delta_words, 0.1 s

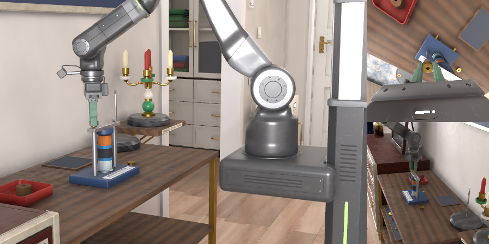R -266 285 1589, 0 100 0, -22 0 97, 25. Base. Camera 476, 0 18 98, 100 0 0

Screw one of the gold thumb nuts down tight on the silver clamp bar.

R right 2 down 1 cw 28 close 25 B500500500
